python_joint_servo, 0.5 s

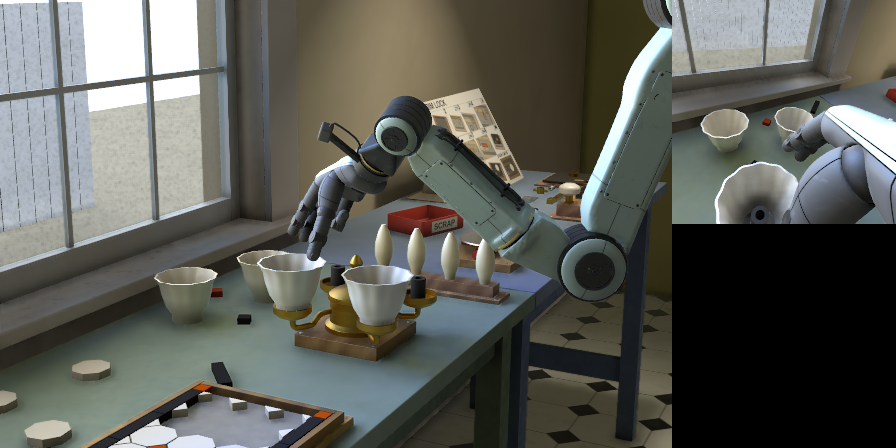R joints 8 12 120 -31 -97 72, 610 -165 979, 45 4 -89, 9 -100 1, 115, tips 20 -13 147, 31 126 149, 8 125 150, -13 48 80. Torso joints 644. Base. Camera 712 1388 1377, -9 -97 -23, -100 10 0
arm.servo_j([0.132, 0.217, 2.102, -0.540, -1.692, 1.261])
arm.gripper.move(0.115)
arm.move_thumb(0.020, -0.013, 0.147)
arm.move_index(0.031, 0.126, 0.149)
arm.move_middle(0.008, 0.125, 0.150)
arm.move_ring(-0.013, 0.048, 0.080)
torso.move(0.644)
base.move(0.000, 0.000, 0.000)

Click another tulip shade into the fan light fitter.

arm.servo_j([0.213, 0.356, 1.897, -0.515, -1.615, 1.289])
arm.move_thumb(0.020, -0.013, 0.148)
